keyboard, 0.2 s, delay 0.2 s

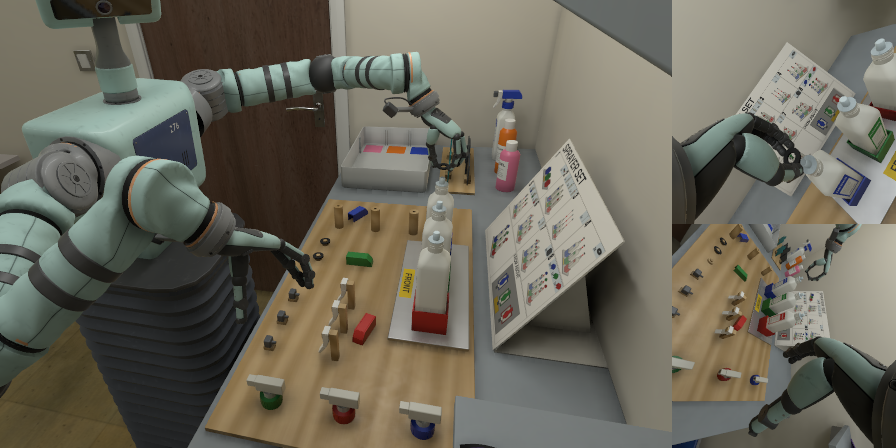R -100 377 440, 22 94 -26, 76 0 65, 81, tips 13 -10 103, 20 89 104, 6 90 105. L 206 388 858, 0 100 0, -87 0 49, 21, tips 14 -22 105, 20 -55 106, 5 -55 105. Base. Camera 647, -3 52 85, 100 5 0

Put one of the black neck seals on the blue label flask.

L> f9 j1 x15
